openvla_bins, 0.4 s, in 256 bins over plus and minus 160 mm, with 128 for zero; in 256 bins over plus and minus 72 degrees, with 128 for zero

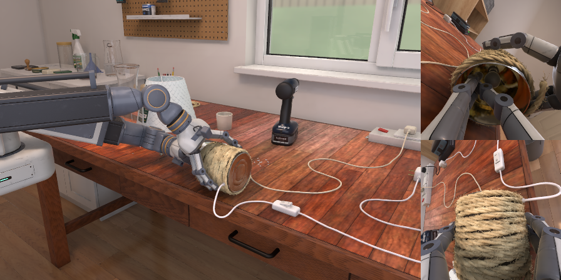R 35 64 882, 67 66 33, -53 74 -41, 110, tips 0 -64 146, 12 63 147, -12 64 148. L 15 66 912, 78 29 -56, -45 -37 -81, 0, tips 0 -23 139, 12 -23 157, -12 -21 156. Camera 422, 0 -94 -33

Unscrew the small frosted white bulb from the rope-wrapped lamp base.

128 128 128 128 128 128 192 128 128 128 128 128 128 128 128 128 129 125 128 195 153 79 0 128 128 128 128 128 127 128 128 130
